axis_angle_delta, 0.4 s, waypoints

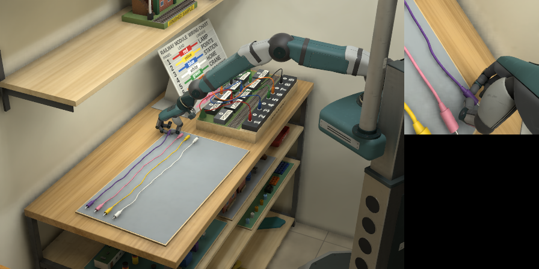R 621 492 825, 6 -5 -100, 69 72 1, 2, tips 18 33 106, 18 57 108, 7 44 71. Base. Camera -1200 1541 2102, 71 -47 -52, -55 -84 0

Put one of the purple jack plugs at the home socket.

position: 0.2 -0.2 0.1; rotation: -0.36 -0.55 0.76 29.9; gripper: 0.0; thumb: 0.0 0.2 -0.1; index: 0.0 -0.1 0.0; middle: 0.0 0.0 0.0
base: 0.0 0.0 0.0
